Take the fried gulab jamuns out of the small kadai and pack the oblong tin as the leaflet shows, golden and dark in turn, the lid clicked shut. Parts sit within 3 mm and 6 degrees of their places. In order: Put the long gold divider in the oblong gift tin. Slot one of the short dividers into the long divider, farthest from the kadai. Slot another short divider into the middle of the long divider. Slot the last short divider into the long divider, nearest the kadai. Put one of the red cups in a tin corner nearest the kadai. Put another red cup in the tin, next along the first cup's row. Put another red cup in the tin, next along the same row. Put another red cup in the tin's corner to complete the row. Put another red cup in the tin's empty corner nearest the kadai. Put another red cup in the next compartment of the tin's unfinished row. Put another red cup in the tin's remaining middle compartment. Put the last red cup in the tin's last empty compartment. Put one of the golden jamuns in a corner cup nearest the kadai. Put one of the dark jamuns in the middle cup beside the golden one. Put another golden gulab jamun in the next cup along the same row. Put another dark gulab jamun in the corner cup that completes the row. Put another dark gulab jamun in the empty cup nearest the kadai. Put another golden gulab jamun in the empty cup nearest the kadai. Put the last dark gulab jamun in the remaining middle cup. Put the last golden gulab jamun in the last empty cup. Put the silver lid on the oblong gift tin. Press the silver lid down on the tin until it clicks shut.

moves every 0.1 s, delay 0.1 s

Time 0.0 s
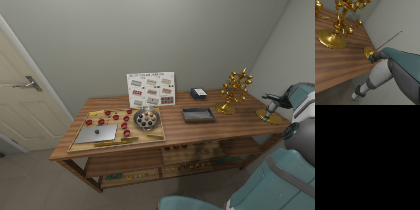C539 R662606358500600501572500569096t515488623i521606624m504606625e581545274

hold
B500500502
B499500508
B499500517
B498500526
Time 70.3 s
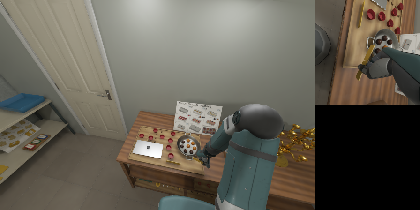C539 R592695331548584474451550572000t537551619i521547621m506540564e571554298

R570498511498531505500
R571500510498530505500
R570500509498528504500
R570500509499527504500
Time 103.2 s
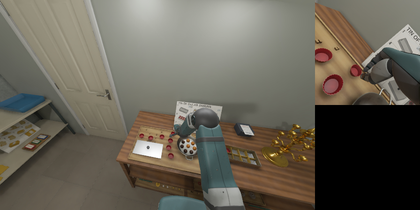C539 R545703399500599514498486599000t515536624i516558626m506543574e551578321

R499502500
R494509503500499500500
R490517505500498500500
R492522504
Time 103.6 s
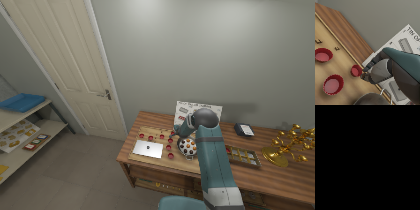C539 R544704399499599514497486599000t515536624i516558626m506543574e550579322

R496522502
R499519500
R499515500
R499508500
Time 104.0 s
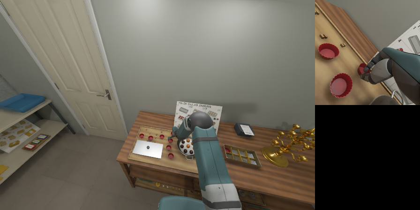C539 R542713400499599514496486599000t515536624i516558626m506543574e549586325

hold
hold
Rt500504500i500495500
hold
Rt500504500i501494499
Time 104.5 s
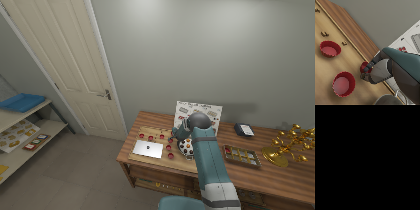C539 R542715400499599514496486599000t515537624i516557626m506543574e549588326

Rt500504500i501495499
Rt500502499
Rt501505498i501494498m500500497
R500498500
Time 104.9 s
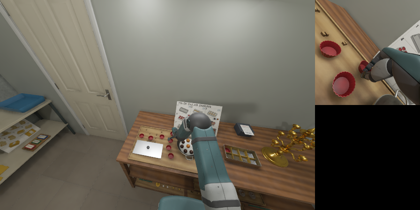C539 R542715400499599514496486599000t515540625i517553626m506543574e549588326

R500487500t501506498i501494498m500500497
R502473500m500500497
R508461497499501500500m500500497
R517455494498504500500m500500497
